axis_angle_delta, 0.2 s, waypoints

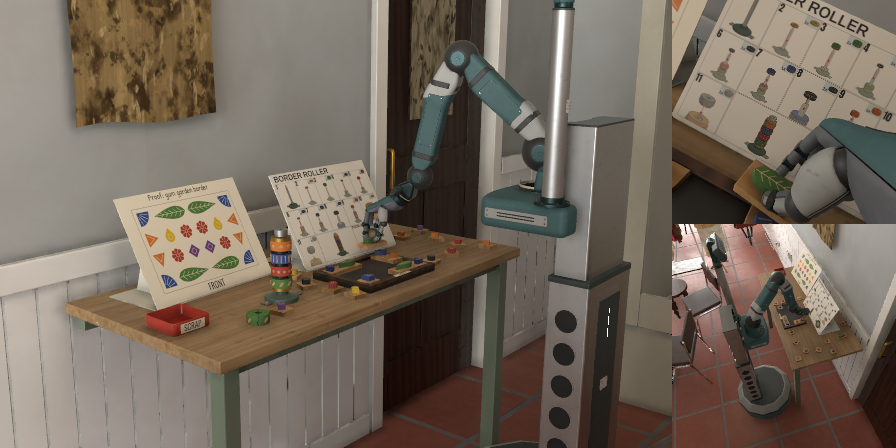R 511 182 76, 4 31 -95, 100 -6 2, 9, tips 15 30 124, 16 64 126, 6 44 65. Base. Camera -993 2074 674, 64 -74 -23, -75 -66 0

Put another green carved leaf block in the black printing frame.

position: -2.1 4.6 0.0; rotation: -0.01 0.00 1.00 5.8; gripper: 0.0; thumb: 0.0 0.6 -0.2; index: 0.1 -0.6 -0.1; middle: 0.0 0.0 0.0
base: 0.0 0.0 0.0
